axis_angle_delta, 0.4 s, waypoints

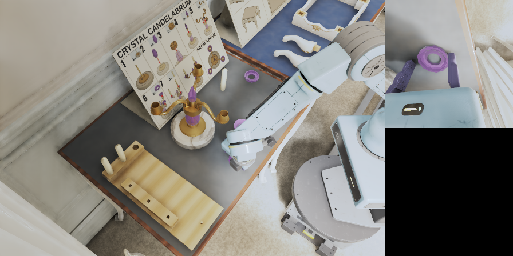R 549 107 16, -13 -11 -99, -63 77 0, 72. Camera 708 526 878, 0 -55 -84, -100 1 -1

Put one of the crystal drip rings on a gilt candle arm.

position: 0.0 0.0 0.0; gripper: 2.2
